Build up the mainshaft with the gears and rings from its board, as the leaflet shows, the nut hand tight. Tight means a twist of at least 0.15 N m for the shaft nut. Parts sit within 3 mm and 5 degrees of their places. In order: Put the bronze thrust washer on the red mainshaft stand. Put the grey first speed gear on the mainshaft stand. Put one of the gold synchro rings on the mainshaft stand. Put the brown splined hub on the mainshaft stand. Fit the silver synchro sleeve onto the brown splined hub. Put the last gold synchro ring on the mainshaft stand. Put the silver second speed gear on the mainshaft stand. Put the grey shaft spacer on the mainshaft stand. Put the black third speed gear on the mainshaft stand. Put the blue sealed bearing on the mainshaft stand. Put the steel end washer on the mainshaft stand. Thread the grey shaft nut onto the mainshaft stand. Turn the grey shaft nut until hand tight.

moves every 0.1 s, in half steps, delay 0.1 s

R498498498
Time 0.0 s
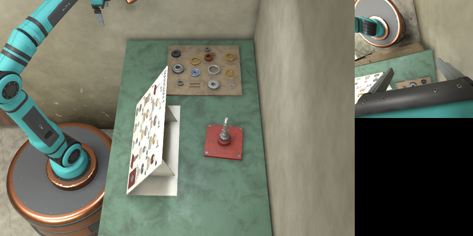C556 R415784573500600500504500600110

B505500500
B517500500
B529500500
B532500500
B524500500
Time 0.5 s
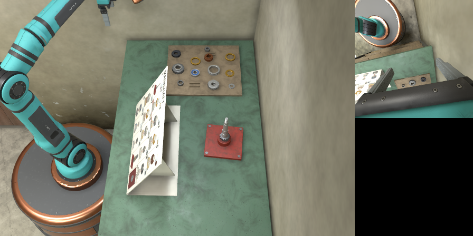C556 R424784572500600500504500600110

hold
hold
hold
hold
hold
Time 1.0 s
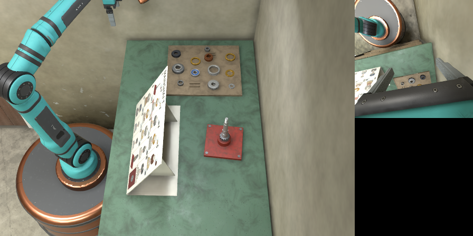C556 R427784572500600500504500600110

hold
hold
R510504496500500498500
R528510491500498496500
R555522484500496494500
R581532476500494490492
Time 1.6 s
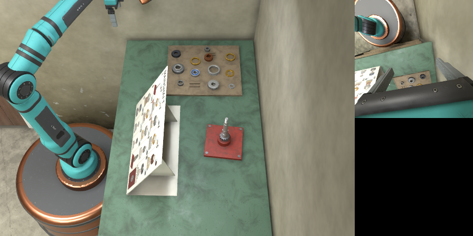C556 R430785572501600500504500600110

R603542472499492484500
R617548467499490480492
R623550467501488476500
R627552467501486474492
R627550467503486472500
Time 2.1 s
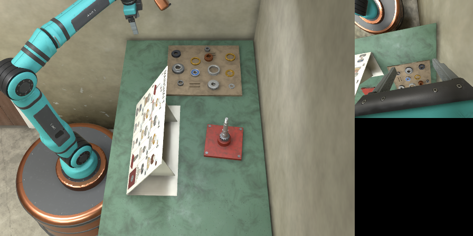C556 R452794566511599500498500600094

R627550467503484470491
R629550465503484468500
R629550468503484468492
R627550468503486468500
R627550468505486470492
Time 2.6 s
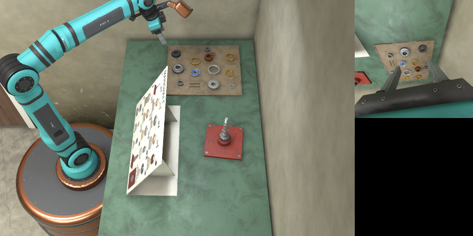C556 R480806559531595505486500599069

R627548468507484470500
R627550468507484472495
R625550469505486472500
R623550468506488474500
R624552468506490476500
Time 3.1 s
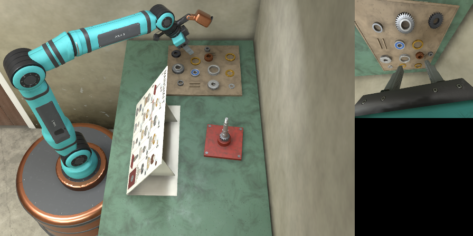C556 R508817553549586513474500597056

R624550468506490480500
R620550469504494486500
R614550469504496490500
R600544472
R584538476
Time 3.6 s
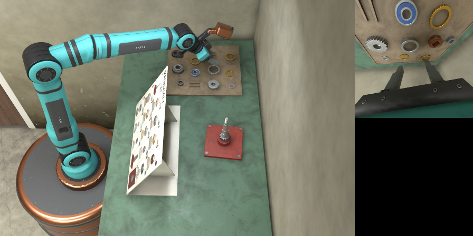C556 R535829546558579519468500595056

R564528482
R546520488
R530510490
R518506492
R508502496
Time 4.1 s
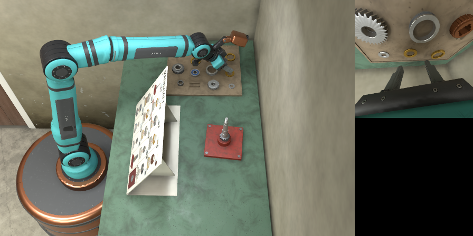C556 R549836542559578520468500595056

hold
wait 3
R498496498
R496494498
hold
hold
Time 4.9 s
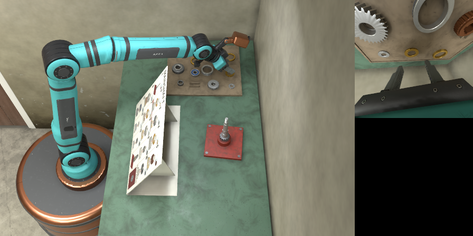C556 R551836542559578520468500595056

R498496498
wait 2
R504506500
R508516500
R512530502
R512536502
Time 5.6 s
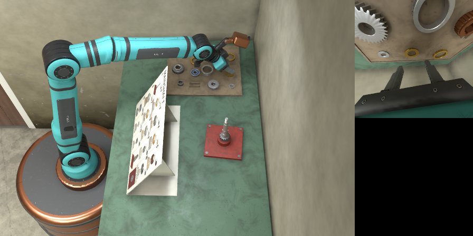C556 R551837542559578520468500595056

R508536502
R502530500
R498520500
R498512498
hold
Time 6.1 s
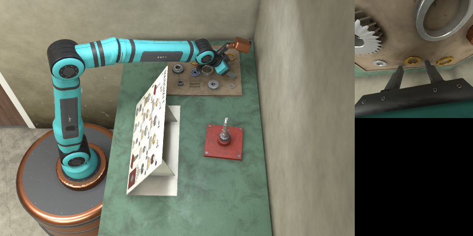C556 R553845543559578520468500595056

hold
hold
R498498500500500500460
R498498500500500500460
R498496498500500500460
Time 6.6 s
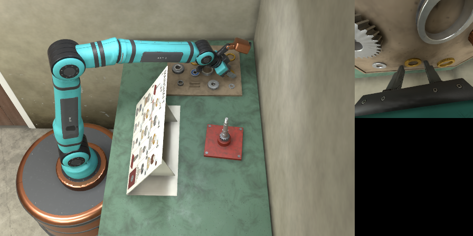C556 R553846543559578520468500595042

R498496498500500500490
R498496498500500500490
R498496498500500500490
R498492498
R498482498
R498472498
R498462498
R498458498
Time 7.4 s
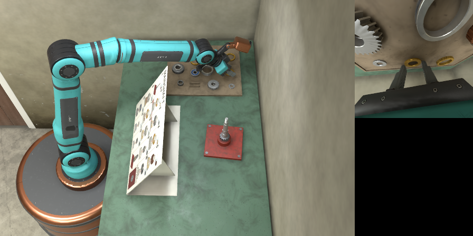C556 R553844543559578520468500595041

R498462500
R498470500
hold
R498490498
hold
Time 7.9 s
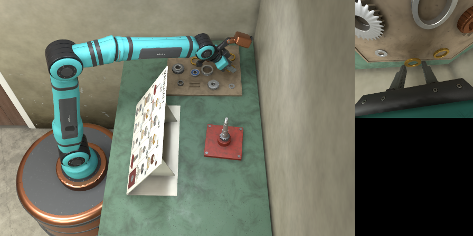C556 R553837543559578520468500595041

R498496498
hold
R498496496
R496490486500506500500
R494482470500514500500
R489472450500526500500
R486466437500536500500
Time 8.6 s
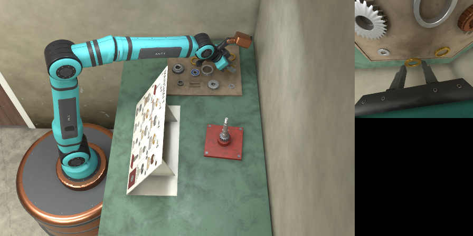C556 R553836541559578518471500596041

R485464431500542498500
R487464431500546498500
R487466435498548500500
R487468439498548501500
R488468443497546499500
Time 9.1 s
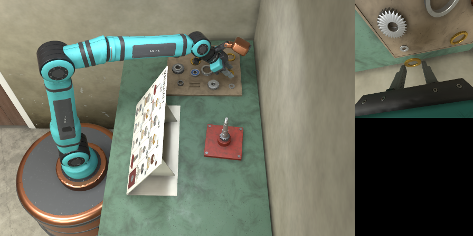C556 R550829527562578500501499600041

R487470445497546499500
R487472446498546501500
R486472447500548500500
R487474448500548500500
R486474449499548498500
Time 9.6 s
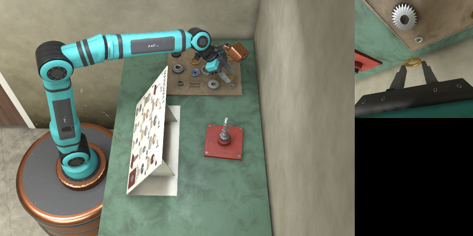C556 R548824515558578478535500593040

R485474450497546500500
R485474451499546501500
R486474453499546502500
R486476452499548502500
R486476453499548502500
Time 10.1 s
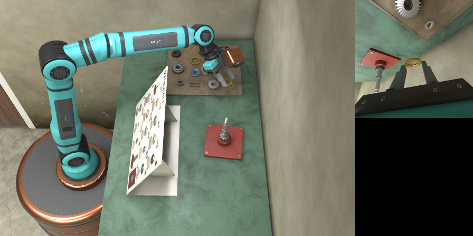C556 R545819505547578459566499575040

R485476453499548502500
R484474453500546500500
R483476455498546499500
R484476455498546500500
R483476455498548502500
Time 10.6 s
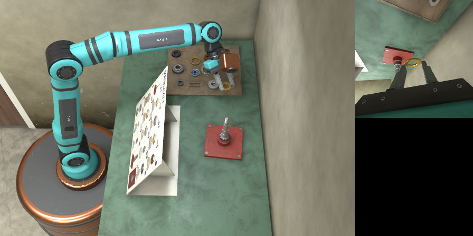C556 R542814495530578446588499548040

R484476454500548502500
R483476454500548502500
R484474453500546502500
R482472452500546500500
R484474450500546500500
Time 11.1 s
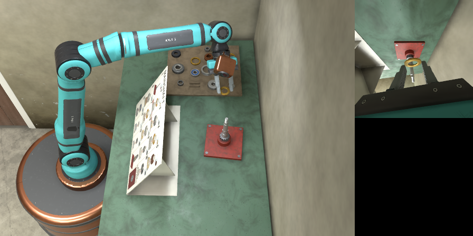C556 R539809485509578438599500514040

R485474450498546501500
R484472448499546503500
R484470446499546503500
R485470440501546502500
R486466434500546500500
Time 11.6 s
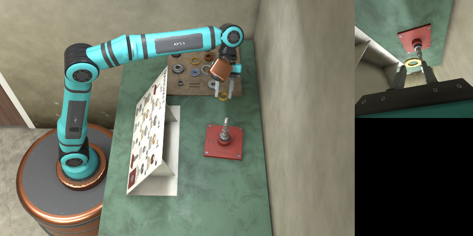C556 R536803474487578439598500479040

R490464424500540500500
R496464419498532501500
R506474418499520501500
R514486424
R516504441
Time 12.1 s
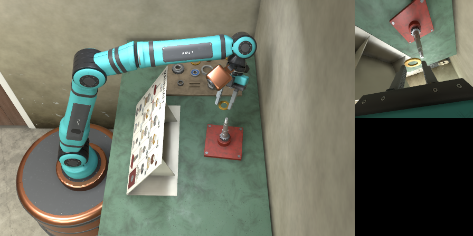C556 R535797458471578445588500453040

R511516461
R506518481
R501516493
hold
hold
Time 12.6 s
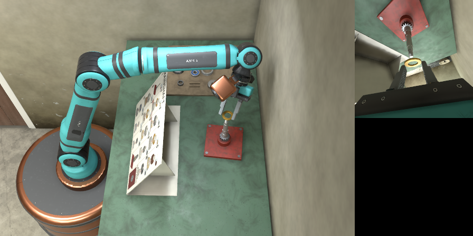C556 R537799449470578445588500452040

hold
hold
R496510499
R491524498
R491546498
R493562499
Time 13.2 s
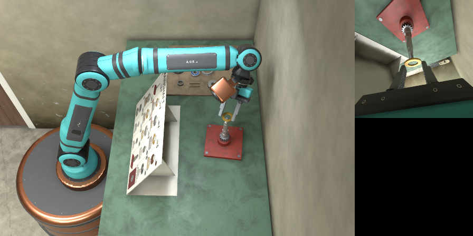C556 R537802449470578445588500452040

R497570500
R497570500
R499558501
R497544500
R500528500
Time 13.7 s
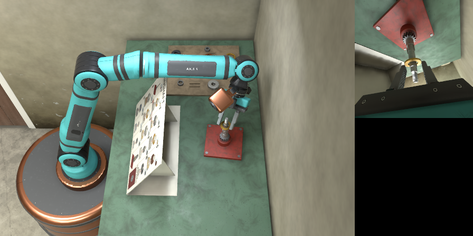C556 R536817449470578445588500452040

R499518499
hold
R497502500
hold
hold
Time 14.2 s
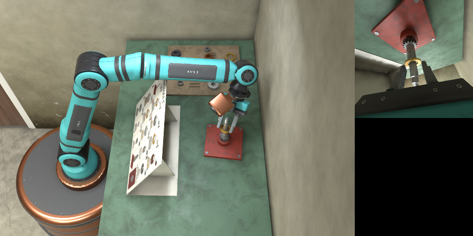C556 R537821449470578445588500452040

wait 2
R499502501
R499504501
R499508501
R499510499
R499510499
R497510500
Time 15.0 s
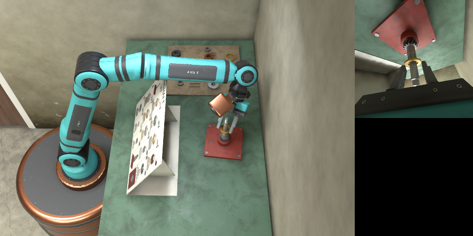C556 R537823449470578445588500452040

R497510500
R497510500
R499510499
R499510499
R497512500
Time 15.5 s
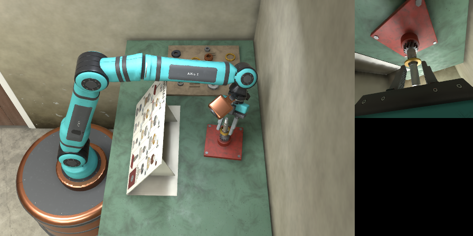C556 R537826449470578445588500452040

R497512500
R497510500
R499510499
R499510499
R497512500
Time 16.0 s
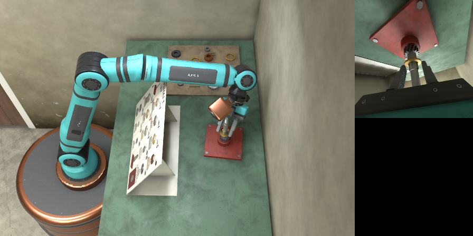C556 R537828449470578445588500452040

R499512501
R499512501
R500510500
R497510500
R497510500
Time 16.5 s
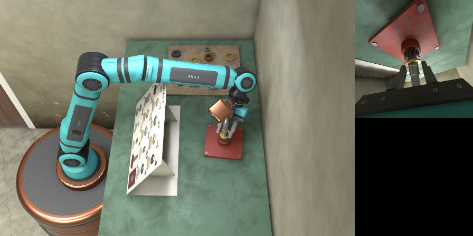C556 R537831449470578445588500452040

R497510500
R499508499
hold
hold
R499498499
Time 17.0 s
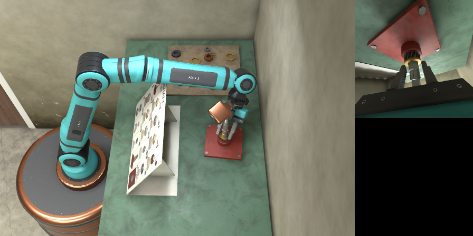C556 R537834449470578445588500452040

hold
hold
R497498500
hold
hold
hold
hold
R499498499500500500515
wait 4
R502492507
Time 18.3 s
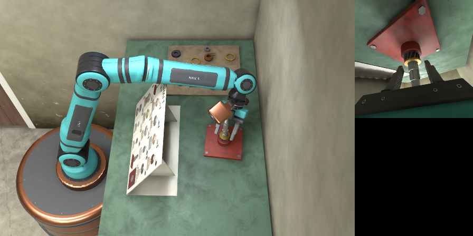C556 R537834449470578445588500452055

R507484517
R514470532
R519456547
R516452563501494499500
R504458576501482499500
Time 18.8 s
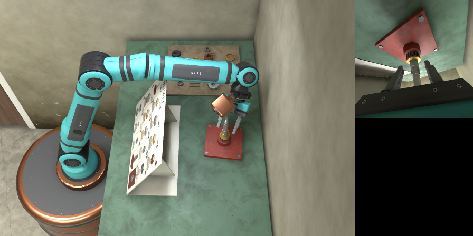C556 R539828455470578445588500452055

R488472578500470500500
R478486574500460500500
R473496565500456500500
R474498560502454499500
R475500554502454499500
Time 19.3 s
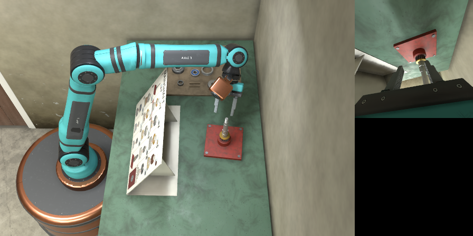C556 R537824471485578439597500476055

R477502551502454499500
R477502548500454500500
R478500546500454500503
R479500543502454499500
R480500543502454499504
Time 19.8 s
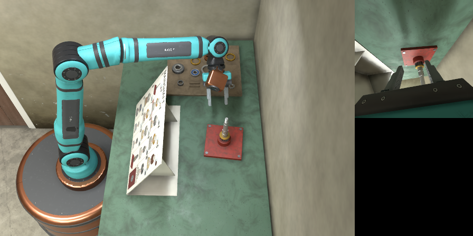C556 R532825483507578438599501511058

R480502543502452500500
R479502543500452498500
R478502543500454498500
R479502541502454498503
R480502542502454500500
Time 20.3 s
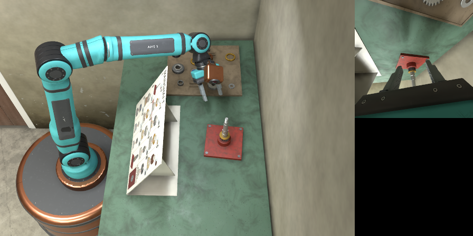C556 R528826492528578444589500545063

R479502541502454500500
R477502542500454500500
R478502541501454498504
R476504542503452499500
R475504541503452499500
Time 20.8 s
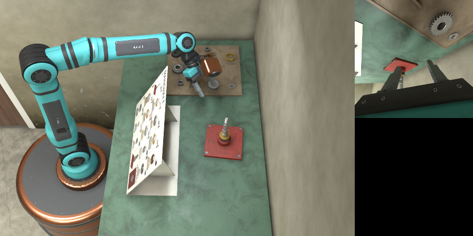C556 R524827502546578457568501574067

R475502543503454499500
R475502543501454498503
R475504544501454498500
R474504544501454499500
R470504544501454501500
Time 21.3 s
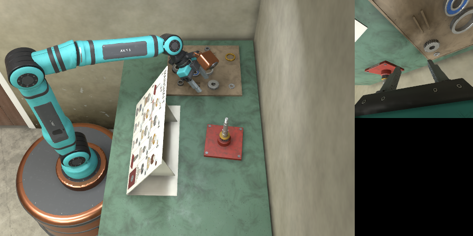C556 R519828512558578476538500593070

R470504545501452502500
R469504546502452499500
R468506547502454499503
R466506548502454499500
R463508550503454501500
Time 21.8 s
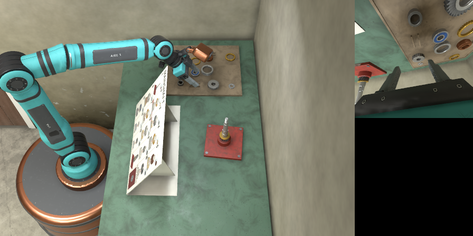C556 R512830522562578498503501600073

R460506551502452499500
R458506554502452499500
R454508559502454500500
R449510564502454502500
R445512566502460502500
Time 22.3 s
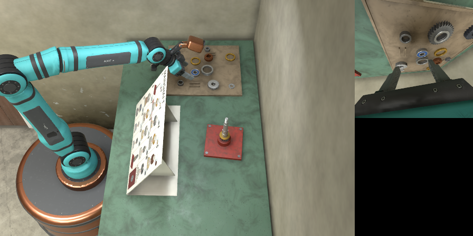C556 R504832534559578520468501595073

R442512566502468500500
R448510560502480500500
R457510549
R470506534
R480504521
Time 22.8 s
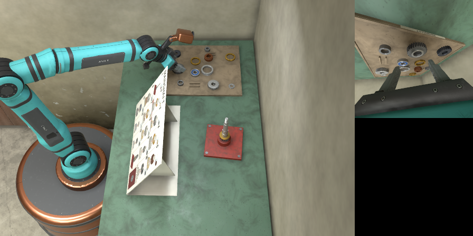C556 R493835547555578530451500587073

R488500512
hold
hold
hold
R502506502
R505516505
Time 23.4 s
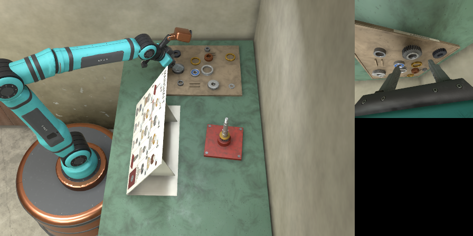C556 R491835549554578531451500587073

R509530508
R509536508
R507536505
R504530503
R500520500
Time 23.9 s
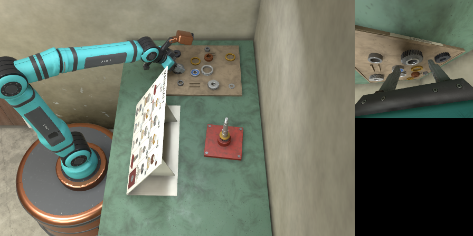C556 R493842551554578531451500587073

R498512498
hold
hold
hold
R498498500498500500460
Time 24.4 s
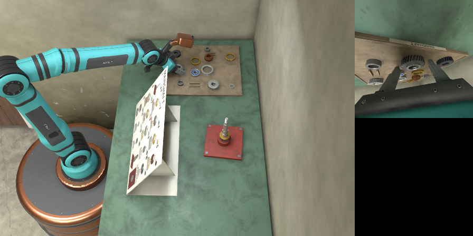C556 R493845551554578531451500587073

R498498500498500500460
R498498500500500500460
R498498500500500500490
R498498500500500500490
R498496500500500500490
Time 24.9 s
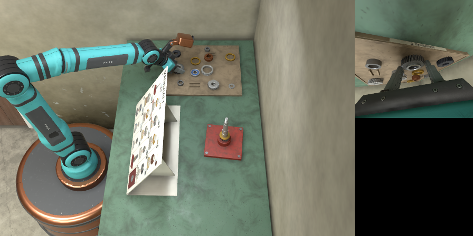C556 R493845551554578530451500587057

R498494500
R498484500
R498472500
R498460500
R496454497
R496458497
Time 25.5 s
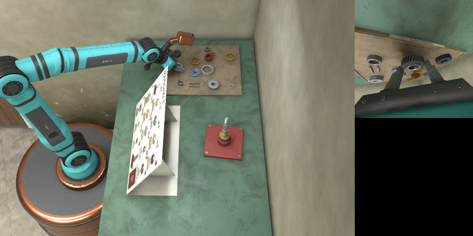C556 R493841551554578530451500587057

R498468498
hold
R500490500
hold
hold
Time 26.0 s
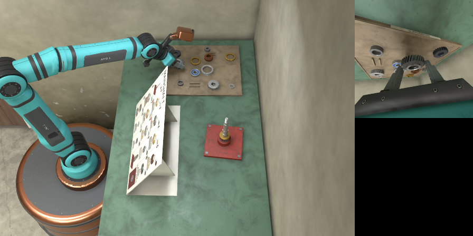C556 R494836551554578530451500587057

R504488489500506500500
R513478476500512500500
R524464457500524500500
R533456442500534500500
R538450436500542498500
R536452436498546498500
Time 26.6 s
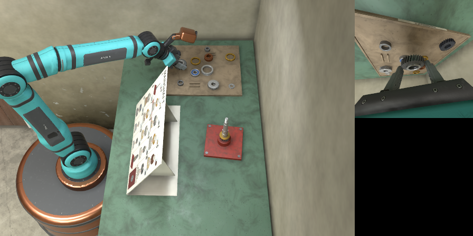C556 R497831544557579524462499592057

R534454440498548498500
R532456441498548498500
R530458443500546500500
R527460445500546500500
R524462447499546498500
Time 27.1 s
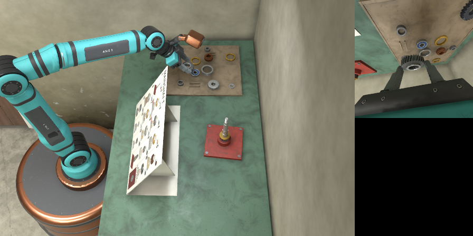C556 R505822531562578503496500600057

R523464449497548499500
R523466450497548499500
R523466451498548501500
R521466451500546500500
R520468450499546498500
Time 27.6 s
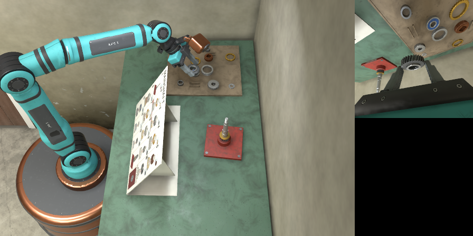C556 R511815520559579481531500595057

R519470452499546498500
R517470452499548499500
R517472453499548502500
R516470452499548502500
R517470451499546502500
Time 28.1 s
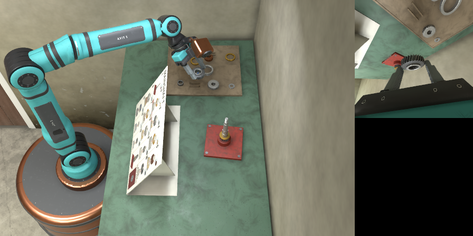C556 R515809510549578462562499578057

R517470452498546499500
R515472452498546499500
R516472453498548499500
R517474451500548500500
R517474451500546502500
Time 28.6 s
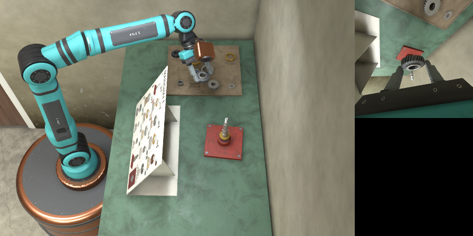C556 R519803499533578447585499552057

R515474450498546502500
R516474449498546500500
R516474448498548500500
R516474445500548500500
R518476443500546500500
